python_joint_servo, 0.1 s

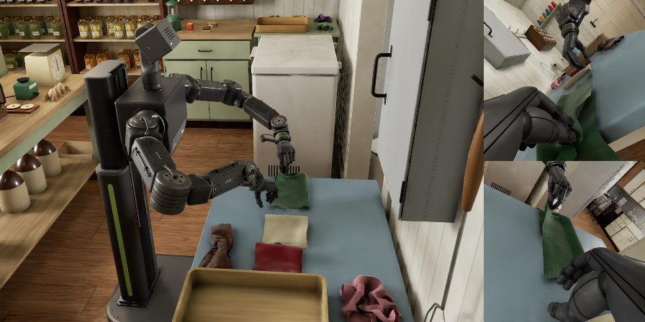R joints 78 64 -97 125 63 -39 19, 445 -143 805, 4 5 -100, 64 77 7, 25, tips 13 21 105, 20 58 105, 5 58 105, -8 34 55, -18 33 50. L joints 58 56 -79 96 137 -35 -79, 495 119 786, 11 -46 -88, -20 86 -47, 0, tips 12 -36 106, 21 -42 106, 2 -39 106, -8 -36 47, -18 -35 43. Torso joints 617. Base. Camera 561 -1469 1675, -13 87 -47, 99 13 -3
right.servo_j([1.370, 1.115, -1.701, 2.175, 1.092, -0.678, 0.337])
right.gripper.move(0.025)
right.move_thumb(0.013, 0.021, 0.105)
right.move_index(0.020, 0.058, 0.105)
right.move_middle(0.005, 0.058, 0.105)
right.move_ring(-0.008, 0.034, 0.055)
right.move_little(-0.018, 0.033, 0.050)
left.servo_j([1.010, 0.979, -1.385, 1.682, 2.389, -0.616, -1.379])
left.gripper.move(0.000)
left.move_thumb(0.012, -0.036, 0.106)
left.move_index(0.021, -0.042, 0.106)
left.move_middle(0.002, -0.039, 0.106)
left.move_ring(-0.008, -0.036, 0.047)
left.move_little(-0.018, -0.035, 0.043)
torso.move(0.617)
base.move(0.000, 0.000, 0.000)

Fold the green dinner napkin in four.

right.servo_j([1.352, 1.045, -1.667, 2.166, 0.973, -0.760, 0.537])
right.gripper.move(0.029)
right.move_thumb(0.012, 0.019, 0.105)
right.move_index(0.020, 0.060, 0.105)
right.move_middle(0.005, 0.060, 0.105)
right.move_little(-0.018, 0.033, 0.049)
left.move_thumb(0.013, -0.053, 0.100)
left.move_index(0.018, -0.035, 0.103)
left.move_middle(0.004, -0.032, 0.102)
left.move_ring(-0.009, -0.035, 0.047)
